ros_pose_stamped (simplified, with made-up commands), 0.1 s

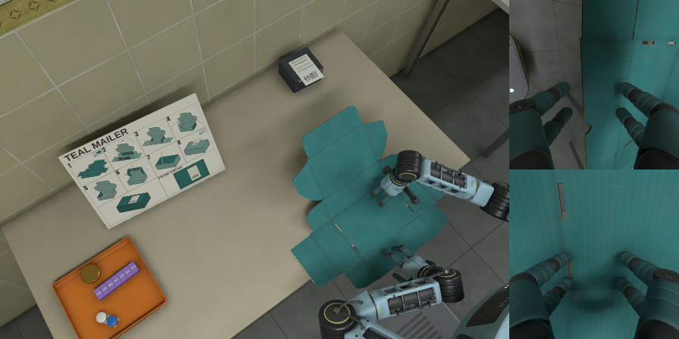R 499 -87 17, 0 0 -100, 1 100 0, 58, tips 18 -37 131, 19 37 131, -19 37 131, -19 -37 131. L 317 42 13, 53 0 -85, 85 -2 53, 58, tips 19 37 131, 19 -37 131, -19 -37 131, -19 37 131. Base. Camera 344 538 1331, 33 -23 -92, -58 -81 -1
right_pose: {position: {x: 0.4990, y: -0.0869, z: 0.0170}, orientation: {x: 0.004, y: 1.000, z: 0.000, w: 0.001}}
right_gripper: {position: 0.0580}
right_thumb: {thumb_x: 0.0184, thumb_y: -0.0369, thumb_z: 0.1309}
right_index: {index_x: 0.0186, index_y: 0.0373, index_z: 0.1308}
right_middle: {middle_x: -0.0186, middle_y: 0.0365, middle_z: 0.1309}
right_ring: {ring_x: -0.0186, ring_y: -0.0373, ring_z: 0.1310}
left_pose: {position: {x: 0.3168, y: 0.0424, z: 0.0127}, orientation: {x: 0.685, y: 0.674, z: 0.196, w: 0.196}}
left_gripper: {position: 0.0576}
left_thumb: {thumb_x: 0.0186, thumb_y: 0.0371, thumb_z: 0.1311}
left_index: {index_x: 0.0186, index_y: -0.0366, index_z: 0.1309}
left_middle: {middle_x: -0.0186, middle_y: -0.0366, middle_z: 0.1313}
left_ring: {ring_x: -0.0186, ring_y: 0.0372, ring_z: 0.1313}
base: {forward: 0.0000, left: 0.0000, turn_left: 0.000}

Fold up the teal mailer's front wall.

right_pose: {position: {x: 0.4989, y: -0.0873, z: 0.0065}, orientation: {x: 0.003, y: 1.000, z: 0.000, w: -0.001}}
right_gripper: {position: 0.0579}
right_thumb: {thumb_x: 0.0190, thumb_y: -0.0365, thumb_z: 0.1312}
right_index: {index_x: 0.0186, index_y: 0.0372, index_z: 0.1312}
right_middle: {middle_x: -0.0186, middle_y: 0.0375, middle_z: 0.1312}
right_ring: {ring_x: -0.0186, ring_y: -0.0365, ring_z: 0.1317}
left_pose: {position: {x: 0.3176, y: 0.0426, z: 0.0104}, orientation: {x: 0.682, y: 0.674, z: 0.199, w: 0.203}}
left_gripper: {position: 0.0581}
left_thumb: {thumb_x: 0.0185, thumb_y: 0.0371, thumb_z: 0.1314}
left_index: {index_x: 0.0186, index_y: -0.0376, index_z: 0.1309}
left_middle: {middle_x: -0.0186, middle_y: -0.0360, middle_z: 0.1314}
left_ring: {ring_x: -0.0186, ring_y: 0.0374, ring_z: 0.1313}
base: {forward: 0.0001, left: -0.0002, turn_left: 0.000}
